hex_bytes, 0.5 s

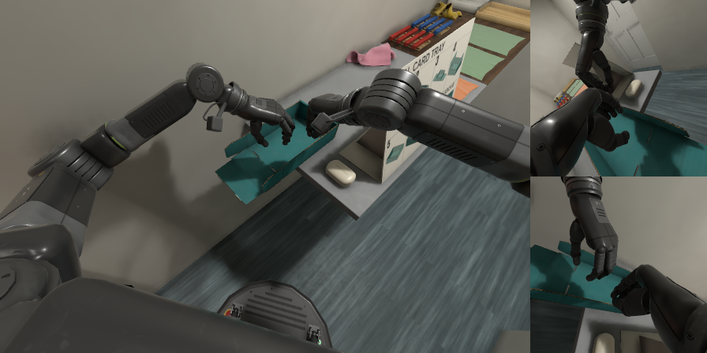R 117 392 396, -6 99 13, -41 -14 90, 0, tips 14 43 124, 22 52 126, 4 52 125, -13 51 122, -27 53 109. L 19 418 394, 22 97 2, -97 22 -4, 36, tips 15 -21 124, 21 -72 125, 4 -73 125, -12 -73 122, -28 -75 109. Base. Head 14 52. Camera 1336, -1 83 56, 100 2 0

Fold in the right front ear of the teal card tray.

709B1DB5B731862648FFF80080080080080080080080080080080080080080080080A9F37679A86D04FD9ED800800800800800800800800800800800800800800800800800800800800
